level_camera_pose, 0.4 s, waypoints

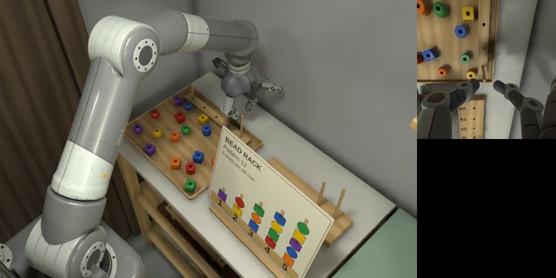R 57 968 918, 6 100 5, 75 -8 65, 25, tips 0 -25 176, 30 122 159, 0 23 178, -30 125 157. Base. Camera 1116, -4 77 64, 100 5 0
R514742480506600505575492565025t500500500i500500500m500500500r500500500 B500500500

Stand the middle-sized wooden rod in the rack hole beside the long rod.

R514744479506600505575492565019t500504500i500502498m500495500
